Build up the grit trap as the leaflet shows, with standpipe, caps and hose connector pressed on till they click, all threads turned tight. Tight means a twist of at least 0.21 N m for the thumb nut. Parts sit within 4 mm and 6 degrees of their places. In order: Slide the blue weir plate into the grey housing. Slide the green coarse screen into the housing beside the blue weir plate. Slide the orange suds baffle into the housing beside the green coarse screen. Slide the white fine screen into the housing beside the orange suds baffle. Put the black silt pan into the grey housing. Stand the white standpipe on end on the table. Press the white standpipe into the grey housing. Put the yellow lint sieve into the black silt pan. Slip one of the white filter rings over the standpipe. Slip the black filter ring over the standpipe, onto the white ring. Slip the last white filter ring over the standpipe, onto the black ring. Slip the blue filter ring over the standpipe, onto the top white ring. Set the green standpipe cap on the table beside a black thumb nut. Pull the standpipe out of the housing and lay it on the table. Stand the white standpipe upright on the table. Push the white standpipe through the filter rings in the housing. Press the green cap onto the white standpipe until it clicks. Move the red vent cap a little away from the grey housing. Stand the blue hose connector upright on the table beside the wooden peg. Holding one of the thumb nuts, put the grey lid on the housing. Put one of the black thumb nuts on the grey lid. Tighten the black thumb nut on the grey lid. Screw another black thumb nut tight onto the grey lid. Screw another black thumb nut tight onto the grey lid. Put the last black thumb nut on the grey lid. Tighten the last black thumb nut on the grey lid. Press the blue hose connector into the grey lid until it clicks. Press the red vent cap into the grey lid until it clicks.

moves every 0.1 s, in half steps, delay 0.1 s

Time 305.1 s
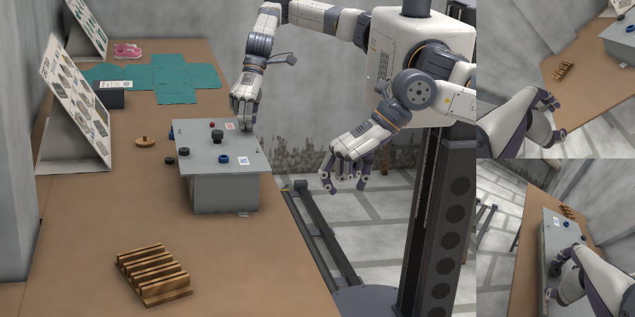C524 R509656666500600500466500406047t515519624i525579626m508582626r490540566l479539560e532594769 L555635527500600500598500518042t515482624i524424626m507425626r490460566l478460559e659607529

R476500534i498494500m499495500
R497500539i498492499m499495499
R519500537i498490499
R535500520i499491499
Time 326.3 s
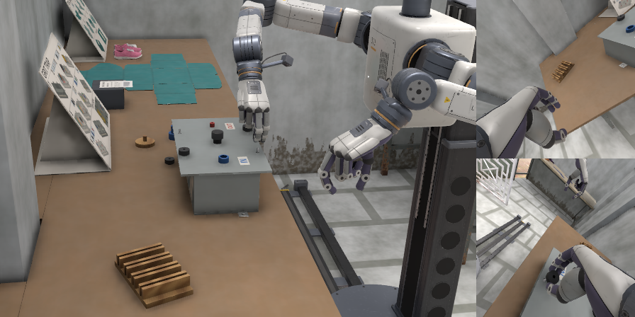C524 R515649625500600499517499401020t515527624i524562625m507562625r489543556l478542551e515588729 L555635527500600500598500518042t515482624i524424626m507425626r490460566l478460559e659607529

hold
hold
R500502500
R497506497502500496500
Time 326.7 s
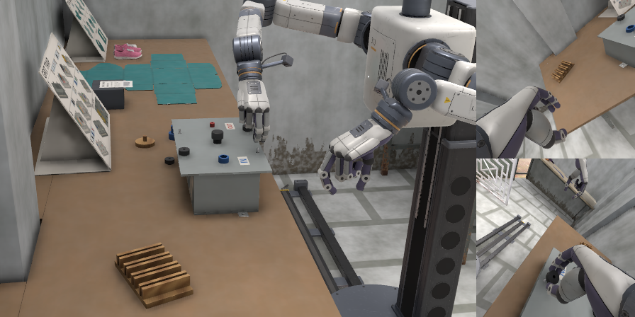C524 R515649625500600499517499401020t515527624i524562625m507562625r489543556l478542551e515588730 L555635527500600500598500518042t515482624i524424626m507425626r490460566l478460559e659607529

R497510497
R499510498
R500510500
R500510500
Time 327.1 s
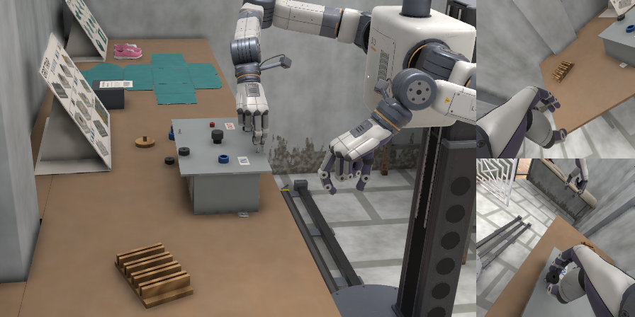C524 R515651625502600500517500401020t515527624i524562625m507562625r489543556l478542551e515590729 L555635527500600500598500518042t515482624i524424626m507425626r490460566l478460559e659607529

R500510500
R500510500
R500510500
R500510500
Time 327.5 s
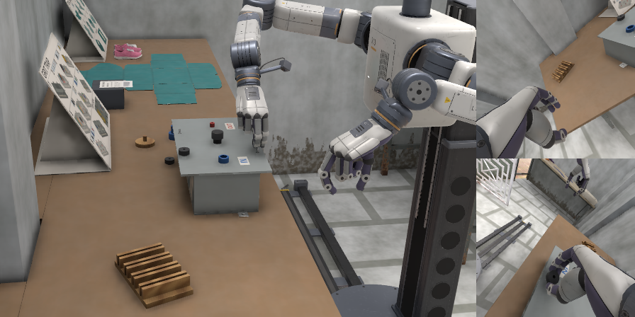C524 R515653625502600500517500401020t515527624i524562625m507562625r489543556l478542551e514591729 L555635527500600500598500518042t515482624i524424626m507425626r490460566l478460559e659607529

R500510500
R500508500
R500508500
R500510500
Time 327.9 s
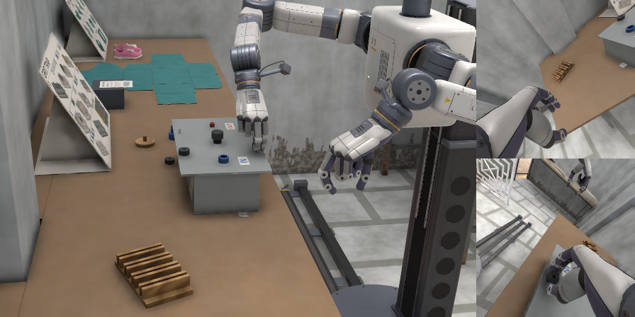C524 R515655625502600500517500401020t515527624i524562625m507562625r489543556l478542551e514592728 L555635527500600500598500518042t515482624i524424626m507425626r490460566l478460559e659607529

R500508500
R500504500
Rt501512497
Rm499495498
Rt501513496i499493498m499494498
R500502500t501507498i499497499m500497499
R501498502t500499500i499500500m501500500
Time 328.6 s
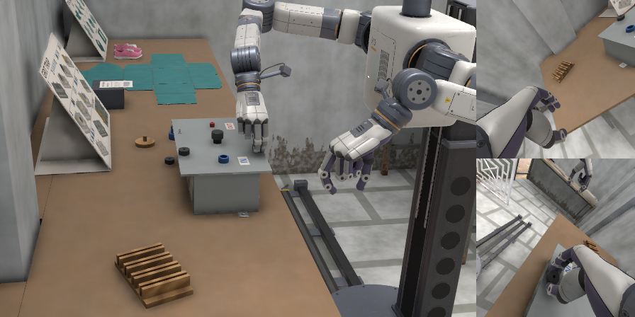C524 R515656625502600500517500401021t515526624i524562625m506562625r489543556l478542551e514593728 L555635527500600500598500518042t515482624i524424626m507425626r490460566l478460559e659607529

Rt500498500i500502500m501502500
R501500502500500503500t500496500i500504500m500504500
R501500502500500506500t500490500i500512500m500513500r500499502l500499501
R501500502t500492500m499514499r501496504l501497503
R499500508t500496500m500509500r500499505l501498505
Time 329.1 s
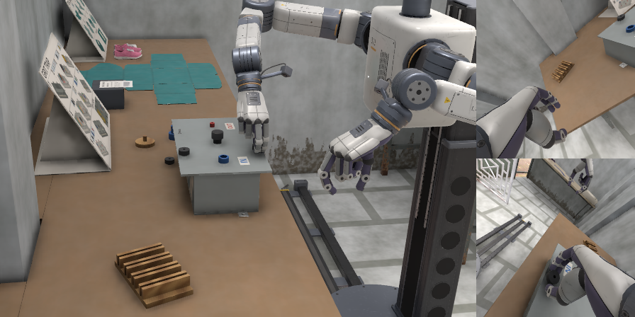C524 R515656625500600500517500401031t515522624i524568625m507568625r489543556l478542551e514592729 L555635527500600500598500518042t515482624i524424626m507425626r490460566l478460559e659607529

R496500520m500502500r500499503
R486500520r500501504l500500502
R472500511r500501503l500501503
R464500507r500501503
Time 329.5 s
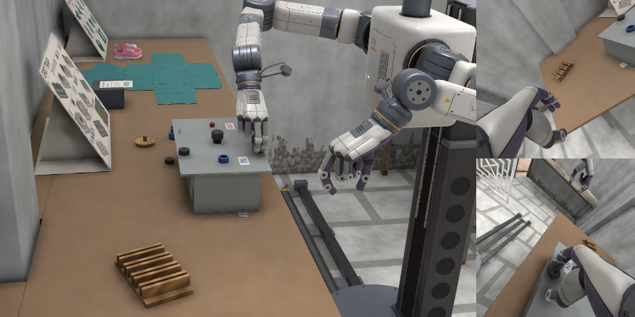C524 R513656628499600500517500401045t515518624i524578626m507576625r490541562l478539556e515593732 L555635527500600500598500518042t515482624i524424626m507425626r490460566l478460559e659607529

R462500517i499495500r500500502l500500502
R476502531l500500501
R497502539i499492499r500499501
R520500536i499491499r500499501l501500501
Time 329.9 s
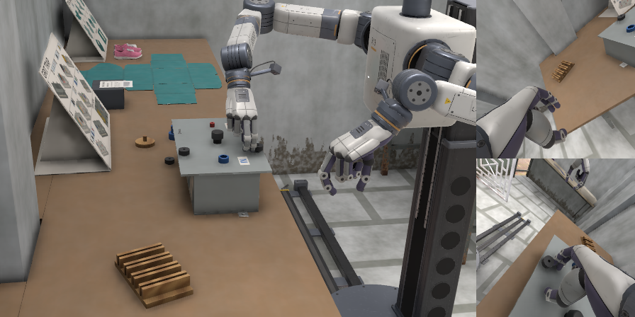C524 R507656632499600500517500401045t515518624i523580626m507576625r490542564l478540558e516595736 L555635527500600500598500518042t515482624i524424626m507425626r490460566l478460559e659607529

R538500523i501492499
R549502511r500499501
R548502504i502502500l500499501
R549506495i501504501
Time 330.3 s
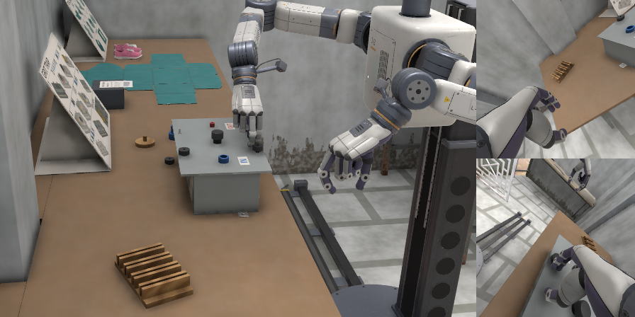C524 R513656637499600499515499401038t515518624i523570625m505571624r490540566l479540559e517593741 L555635528500600500598500518042t515482624i524424626m507425626r490460566l478460559e659607529

R545506482i500504500m502508502
R528506468m502511503
R503506461i500502500m501512503
R480504464m500510503
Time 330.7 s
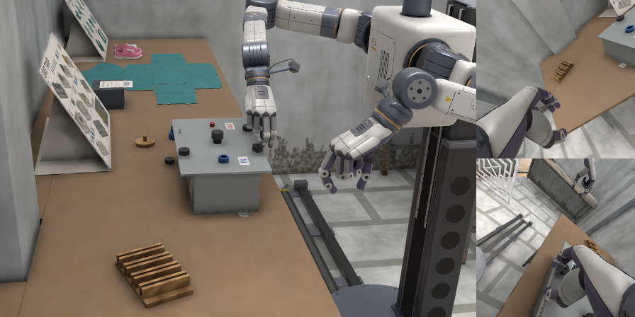C524 R520656633499600499517499401041t515518624i524574625m507573625r490540566l478539560e516593736 L555635527500600500598500518042t515482624i524424626m507425626r490460566l478460559e659607529

R463502479m499507502
R457500490
R458500494m499499499
R457500503m499496499
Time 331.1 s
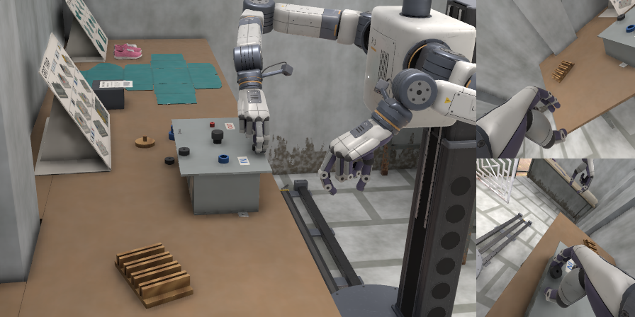C524 R515656629500600500517500401046t515518624i525577625m507582627r490540566l478539560e515595733 L555635527500600500598500518042t515482624i524424626m507425626r490460566l478460559e659607529

R462500517i498495500m500495499
R478502532i498493500
R499502538i499492499m500497499
R519500534i500492499
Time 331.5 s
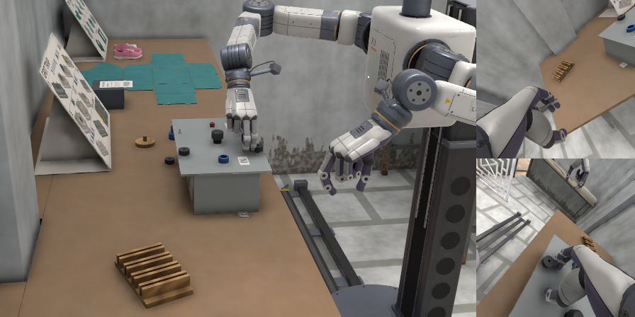C524 R507656632499600500517500401045t515518624i523579626m506577626r490540566l478539560e516597737 L555635527500600500598500518042t515482624i524424626m507425626r490460566l478460559e659607529

R537500521i501494500m500499500
R547500512i501498500
R549502505
R547504496i501503500
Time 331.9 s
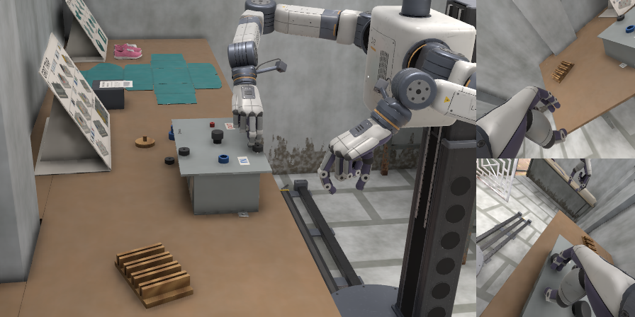C524 R513656637499600499516499401038t515518624i523571625m505571624r490540566l478539560e517596741 L555635527500600500598500518042t515482624i524424626m507425626r490460566l478460559e659607529

R544504481i501504501m502508502
R528506468m502511503
R504506459m501512503
R480504464i500501500m500511503
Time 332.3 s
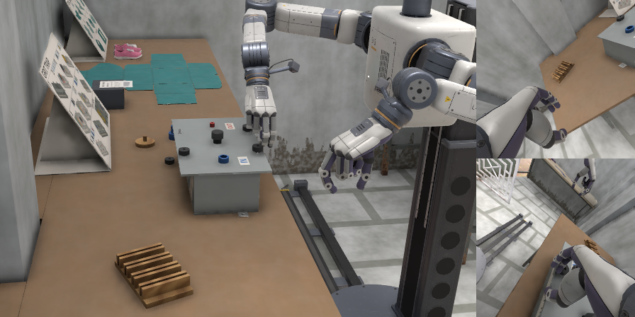C524 R520656633499600499517500401041t515518624i524574626m507572625r490540566l478539560e516595736 L555635528500600500598500518042t515482624i524424626m507425626r490460566l478460559e659607529

R465502478m499508501
R467500492m499503500
R485500497m499498499
Rm500495499
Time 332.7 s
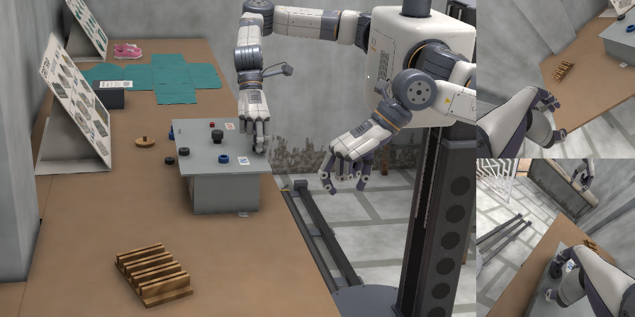C524 R515656629500600500517500401046t515518624i525576626m507582626r490540566l478539560e515597733 L555635527500600500598500518042t515482624i524424626m507425626r490460566l478460559e659607529

Rm500494499
Ri499498499m500494499
Rm499494499
Ri498498499
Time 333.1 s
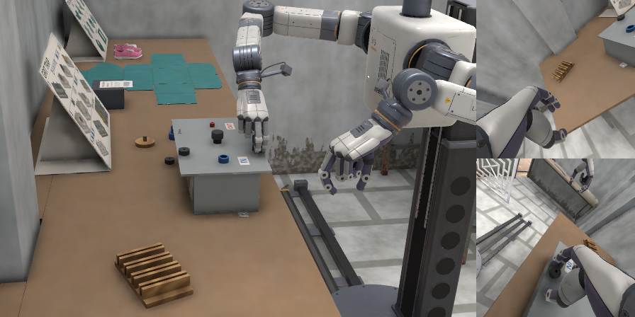C524 R515656628500600500517500401045t515518624i524576625m507578626r490540566l478539560e515597733 L555635527500600500598500518042t515482624i524424626m507425626r490460566l478460559e659607529

Rm500494499
Rm500494499
Rm500494499
R487500503m500493498
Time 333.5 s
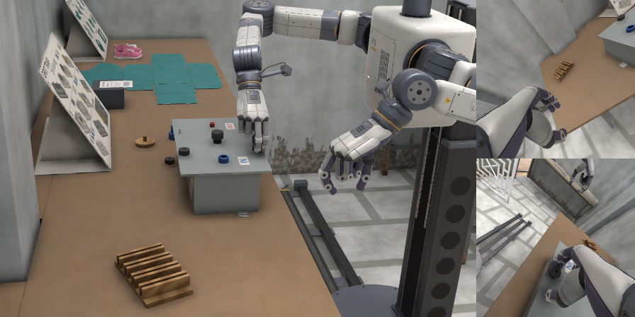C524 R515656628499600500517500401044t515518624i523576625m506578626r490540566l478539560e515597733 L555635527500600500598500518042t515482624i524424626m507425626r490460566l478460559e659607529

R470500502500502500500i500497500
R461500510
R463502521m500499500
R476502534i499492499m500503501
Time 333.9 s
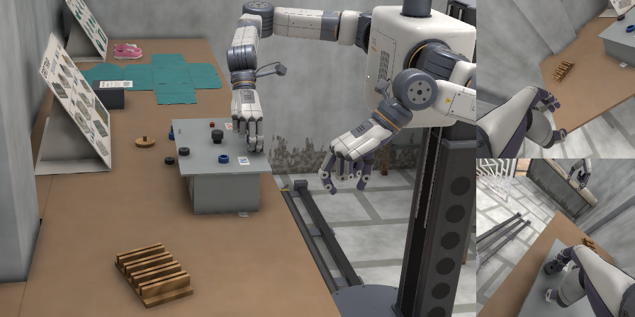C524 R510656629499600500517500401043t515518624i524580626m506571624r490540566l478539560e515598733 L555635527500600500598500518042t515482624i524424626m507425626r490460566l478460559e659607529

R500502540i499491499m500504501
R520500533
R535500520i501498500
R542500509502500499500i501501501
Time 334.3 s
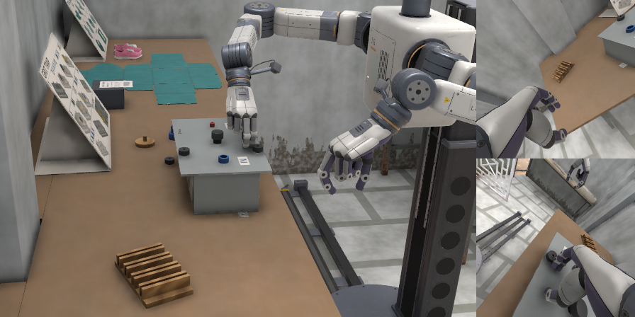C524 R510657636499600500516500401040t515518624i523570625m506575625r490540566l478539560e517599740 L555635528500600500598500518042t515482624i524424626m507425626r490460566l478460559e659607529

R544500505i501503501
R547502496i500504500m501504501
R542504482i500503500m502508502
R525506468m502510503
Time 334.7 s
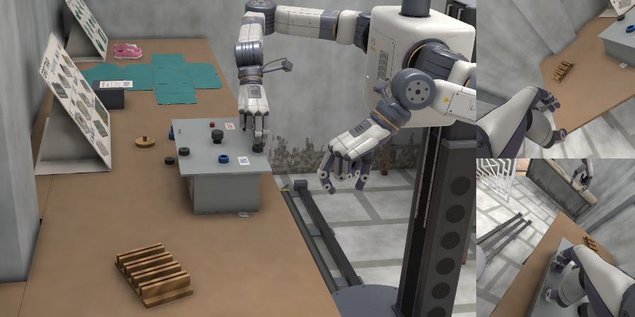C524 R517656637500600500515500401038t515518624i523573625m505568623r490540566l478539560e517598742 L554635528500600500598500518042t515482624i524424626m507425626r490460566l478460559e659607529

R500506460m502511503
R477506464
R462502477m500507501
R454500490m499502500
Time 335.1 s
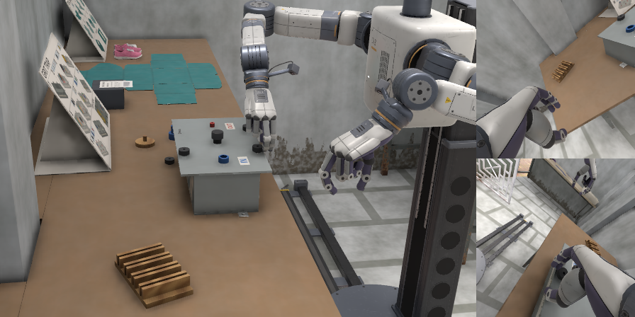C524 R519657631500600500517500401044t515518624i523575625m509579626r490540566l478539560e515598735 L555635527500600500598500518042t515482624i524424626m507425626r490460566l478460559e659607529

R452500494m498498500
R456500504m498495500
R462502520i499494499m499495499
R472502535i499492499m500496499
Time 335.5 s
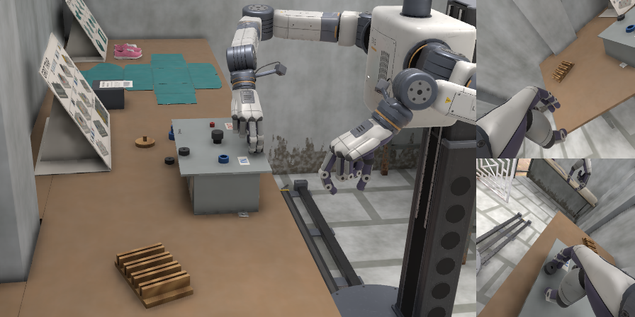C524 R510656629500600500517500401048t515518624i525581626m507580626r490540566l478539560e515600733 L555635527500600500598500518042t515482624i524424626m507425626r490460566l478460559e659607529

R488500545i499491499
R511500538i499491500m500499500
R537500518i500498500
R549500502i500502501
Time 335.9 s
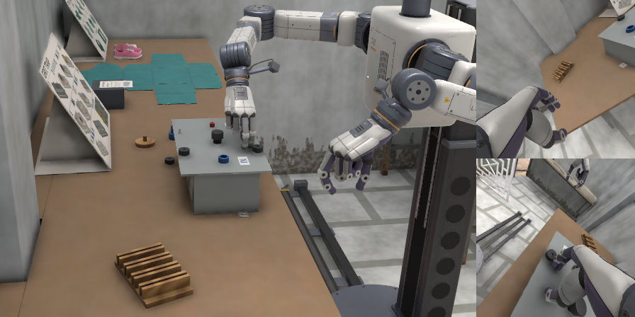C524 R508657637500600500516500401042t515518624i523573625m507576625r490540566l478539560e516601740 L555635528500600500598500518042t515482624i524424626m507425626r490460566l478460559e659607529

R547500499i501503500
R546504495
R541504480i500501500m502507502
R528504465i500501500m502510502
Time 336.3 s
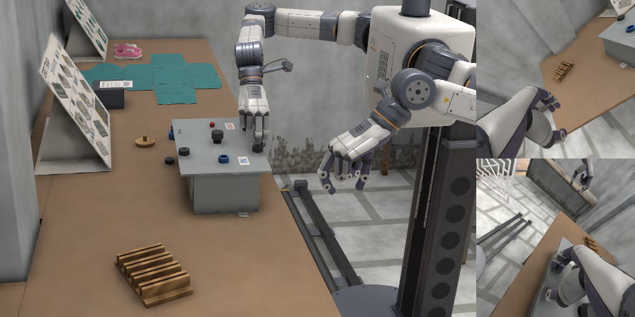C524 R518656637500600499515499401039t515518624i524575625m506568623r490540566l478539560e517600741 L555635528500600500598500518042t515482624i524424626m507425626r490460566l478460559e659607529

R510506454m501511502
R486506462m500510502
R462502483m500503501
R451498498m499498500
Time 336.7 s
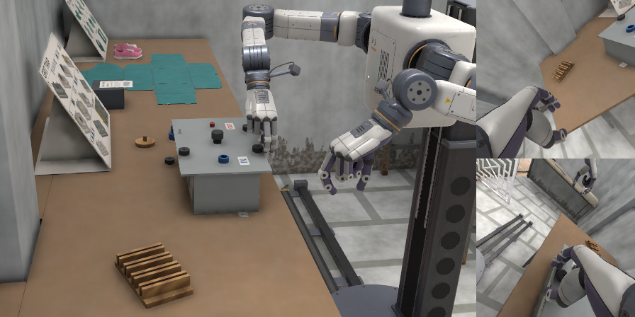C524 R519657629500600500516500401044t515518624i524575625m507579626r490540566l478539560e515600734 L555635527500600500598500518042t515482624i524424626m507425626r490460566l478460559e659607529

R452498499m499495499
R456500507
R462502520i498494500
R472502535i498492500
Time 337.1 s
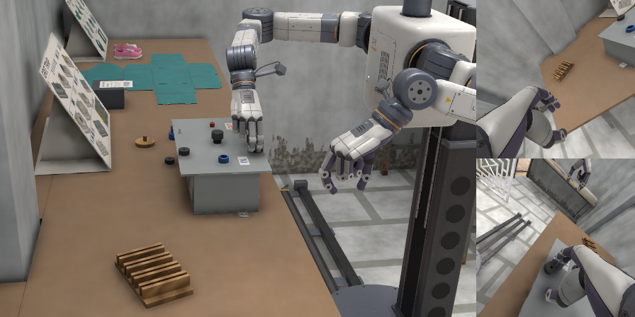C524 R509656629500600500516500401046t515518624i525581626m506576625r490540566l478539560e515603734 L555635527500600500598500518042t515482624i524424626m507425626r490460566l478460559e659607529

R490500546i499491499
R513498536i500496499
R537500516i501501500
R549502502
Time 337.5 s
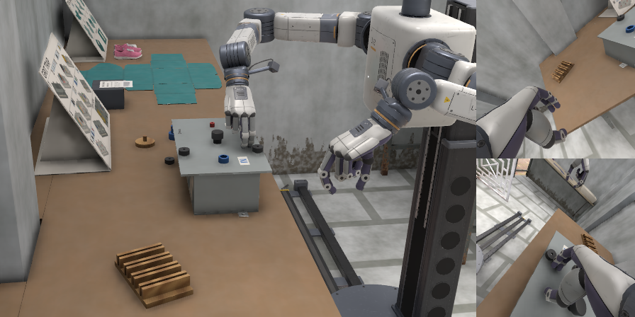C524 R508656637500600500516500401041t515518624i523573625m506575625r490540566l478539560e517603740 L555635528500600500598500518042t515482624i524424626m507425626r490460566l478460559e659607529

R548500501
R546502495i500503500
R541504480m502506502
R528506465m502509502
